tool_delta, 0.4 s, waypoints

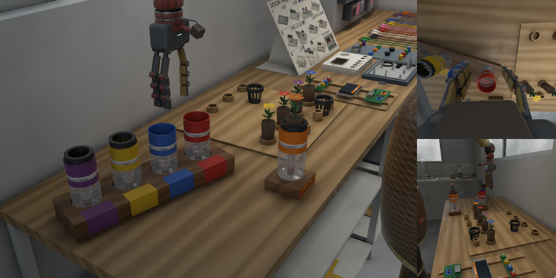R -97 420 1028, -1 100 -1, 53 1 85, 76. Base. Camera 614, -1 47 88, 100 3 0

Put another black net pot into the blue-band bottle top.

R500651517499500500500 B500500500
